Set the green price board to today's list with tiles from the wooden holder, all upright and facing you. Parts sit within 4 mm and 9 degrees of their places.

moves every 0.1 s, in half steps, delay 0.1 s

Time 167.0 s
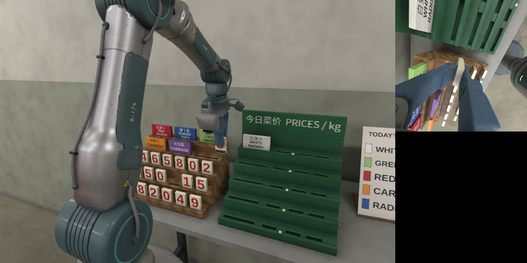C521 R520590459503599510458510410011e477485378

R627460494503502496500
R628464496503502497500
R628464495
R622472495503500496500
R609488497
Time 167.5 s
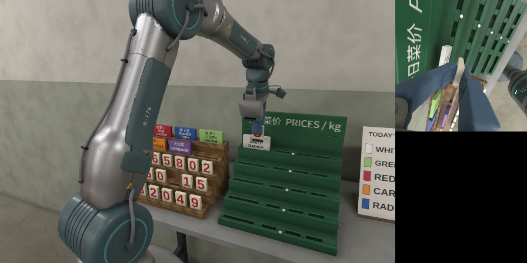C521 R553581458504599512457512410011e491491382

R583516503503500496500
R554542508
R528554509
R511546506
R501530502501500497500
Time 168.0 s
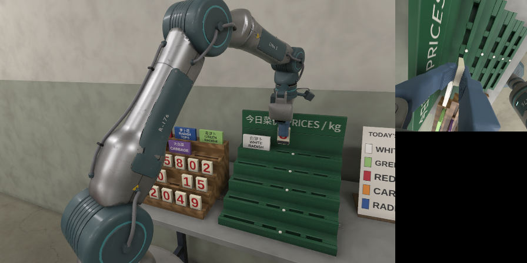C521 R569587459505599513458514411011e500497386

hold
hold
hold
R498498501
hold
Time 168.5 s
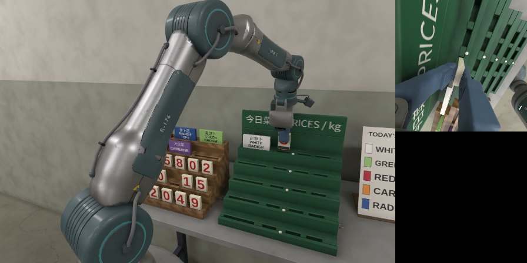C521 R570591459506599513458515411011e501498387

R496506502
R495514503
R495522504
R497522504
R497518499
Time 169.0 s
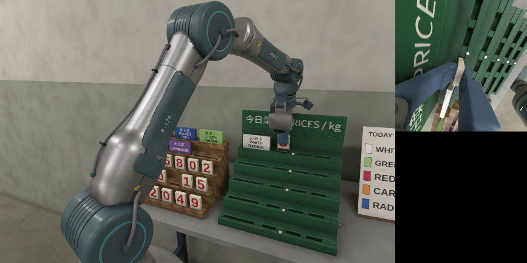C521 R569594460506599513458514411011e501499388

R497514499
R497506499
hold
R497498499
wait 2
R497498499500500500510
